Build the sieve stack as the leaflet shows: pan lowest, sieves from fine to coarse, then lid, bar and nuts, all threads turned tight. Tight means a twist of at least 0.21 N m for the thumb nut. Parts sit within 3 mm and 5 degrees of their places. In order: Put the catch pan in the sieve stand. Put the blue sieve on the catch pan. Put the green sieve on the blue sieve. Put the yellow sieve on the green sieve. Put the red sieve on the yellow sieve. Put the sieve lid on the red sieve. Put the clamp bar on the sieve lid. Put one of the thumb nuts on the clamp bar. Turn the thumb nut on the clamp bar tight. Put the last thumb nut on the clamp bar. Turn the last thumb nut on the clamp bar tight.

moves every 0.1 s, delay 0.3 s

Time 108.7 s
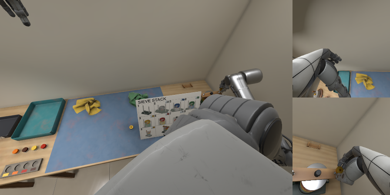C552 R637642386500600500532500595020t516532634i525569635m507568635r489563631e617608276 L401527360500600500569500428104t509510633i525388635m506387635r489387631e387509263 E457552

R500498498t497514496
Rt497514496
R500500498t497513496i499493498
R500504499t497513496m500495498
R499508499t497512497
R499509499t497512497
R499508498t497512497
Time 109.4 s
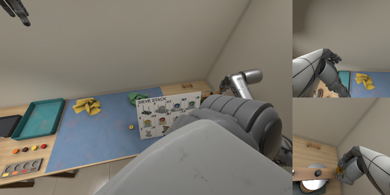C552 R637642386500600500532500595020t516532634i525569635m506568635r489563631e617609276 L401527360500600500569500427104t509510633i525388635m506387635r489387631e387509263 E457552

R500507498t497512497
R500505498500503500500t497510497i500494498
R500502499501508500500t497510497
R500499499501517500500t497508498i499495499m500496499
